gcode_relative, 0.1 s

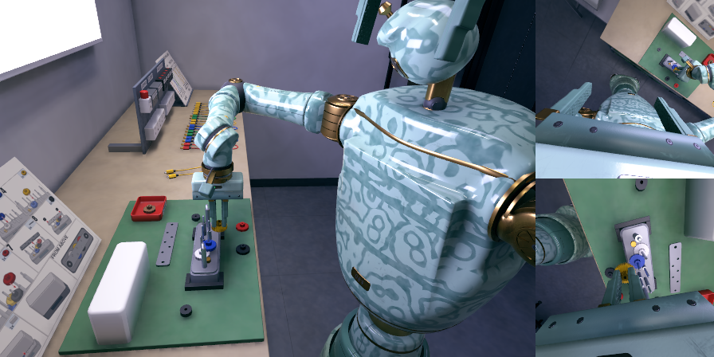R 395 -240 153, 1 1 -100, 94 -35 1, 13. L 298 108 594, 17 0 -99, 0 -100 0, 110. Base. Camera 594 389 631, -40 -78 -48, -90 44 4

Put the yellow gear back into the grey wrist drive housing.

T1 G91 G1 X9.0 Y-14.2 Z-1.0 A0.0 B0.0 C0.0 S7.5
